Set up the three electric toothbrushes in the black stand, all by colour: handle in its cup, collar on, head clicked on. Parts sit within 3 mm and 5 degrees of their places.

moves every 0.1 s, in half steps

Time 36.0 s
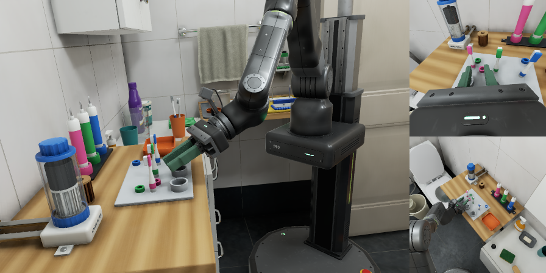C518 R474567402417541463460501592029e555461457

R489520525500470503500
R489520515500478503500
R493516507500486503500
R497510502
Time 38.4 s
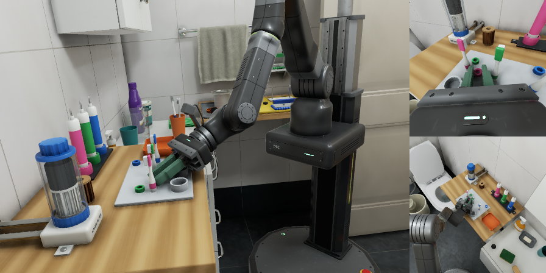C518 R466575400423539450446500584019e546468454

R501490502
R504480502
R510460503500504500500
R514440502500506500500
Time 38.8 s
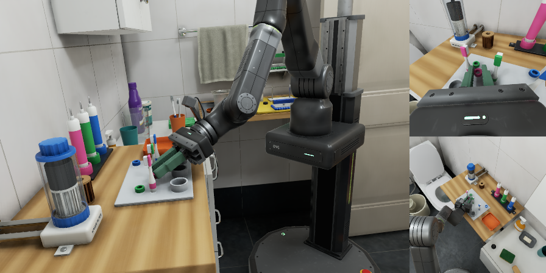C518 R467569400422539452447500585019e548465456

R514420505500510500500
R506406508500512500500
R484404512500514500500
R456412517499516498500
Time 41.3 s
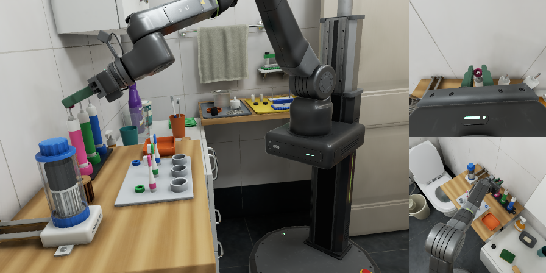C518 R417533423409538487486500599019e536460478

R501530502
R503532500
R503526500
R503520500
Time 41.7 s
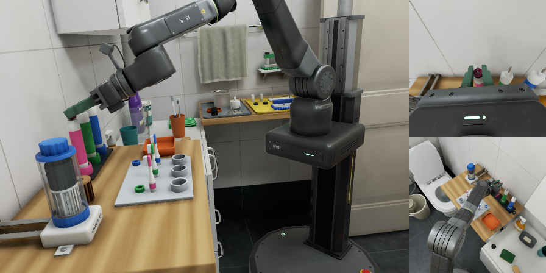C518 R417539423408538487486500599019e534462476

R503514500
R501508502
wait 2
R503504500499500498519
R503500500
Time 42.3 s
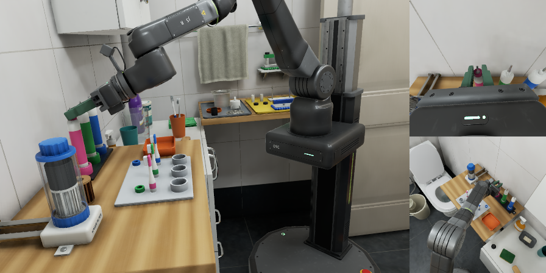C518 R417540423408538487486501599019e533463476

hold
hold
hold
R505496504
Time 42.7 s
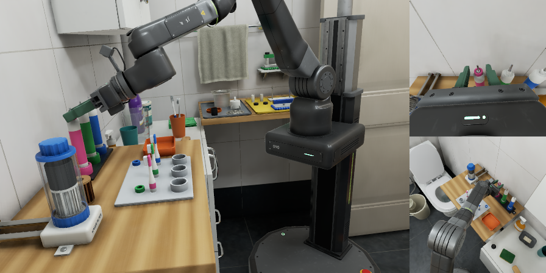C518 R417540423409538487486501599038e533463476

R518494504
R536494501502500499500
R563496494
R587500487500500497500
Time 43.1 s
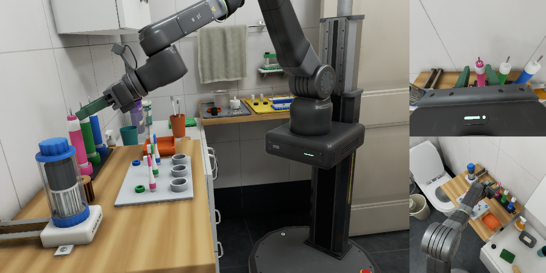C518 R424540423409539487486500599038e538459476

R600506477501500494500
R601512469500500493496
R598518461501500492500
R596522458503500493500
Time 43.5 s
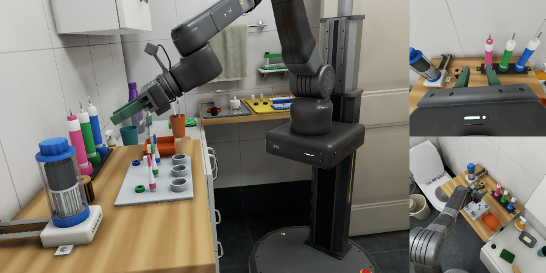C518 R448543415411544487486500599036e549454474

R591526452503500493500
R587532447500498493500
R581542444500498493500
R571552444500500493500
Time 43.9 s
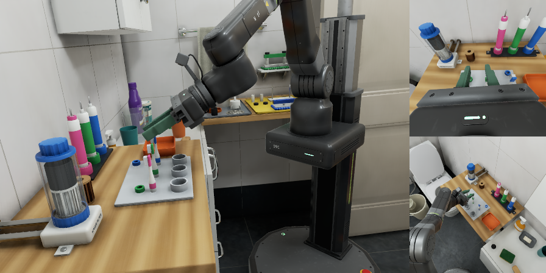C518 R466551403413548487485500599034e555455467

R554568449501500494500
R536578454501500494500
R517570468
R504554485500498497500
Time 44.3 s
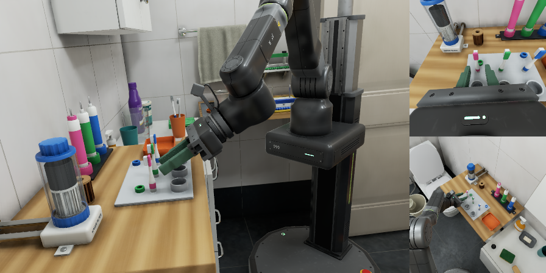C518 R472566394415551488486500599034e554463455

R498532497
R496516501
hold
hold
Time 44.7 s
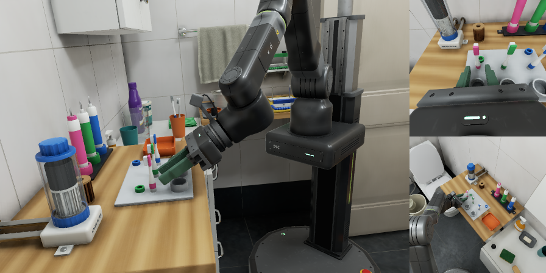C518 R472570394415551487485500599034e552465453

hold
R490504500
R477512499
R469518498
R469518498
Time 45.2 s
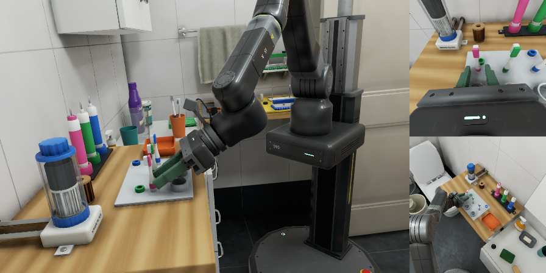C518 R467572393415552487485500599034e549468452

R477512499
R488508501500502500466
hold
hold
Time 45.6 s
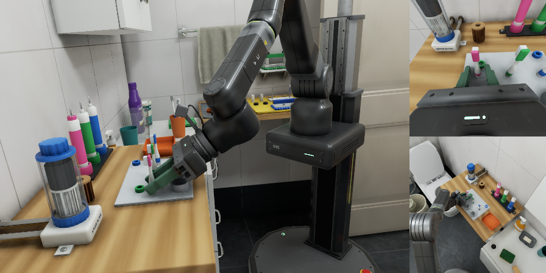C518 R464574393415552488486500599034e547470450

hold
hold
hold
hold
hold
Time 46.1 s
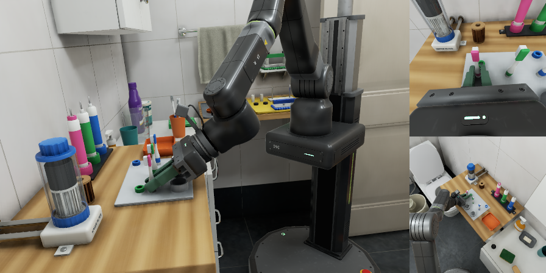C518 R464574393415552488486500599013e547470450

R500494503
R500472503
R498450504
R483434514
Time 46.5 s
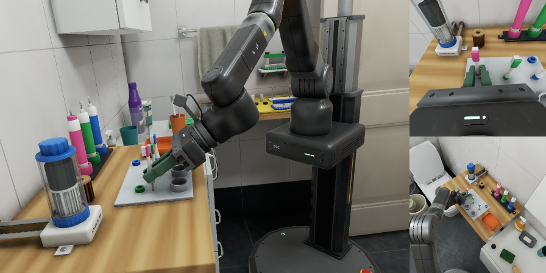C518 R463567393415552488486500599013e548467453

R467432526
R451432538
R440432543
R434430548
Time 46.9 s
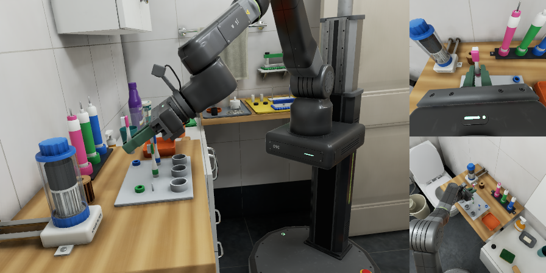C518 R452553401415552488486500599013e547461463

R432432546
R432434546
R432434546500502500500
R431434545
